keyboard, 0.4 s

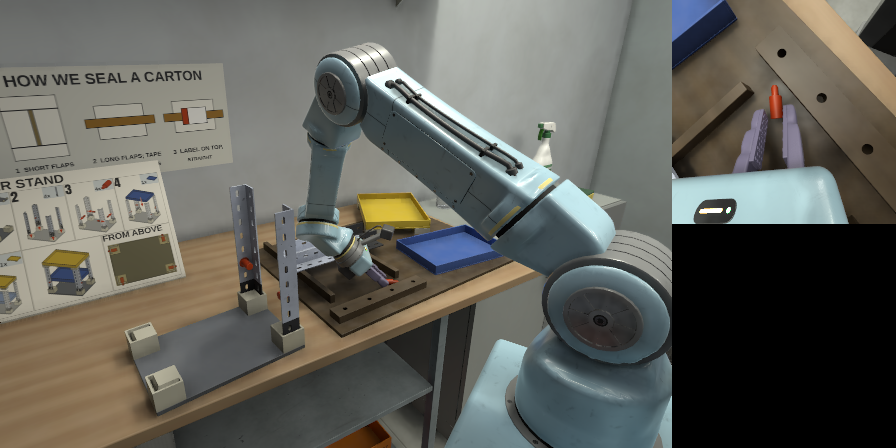R 95 455 787, 70 71 4, 7 0 -100, 19. Base. Camera 480, 0 38 93, 100 1 0

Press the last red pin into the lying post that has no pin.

> d3 w1 e3
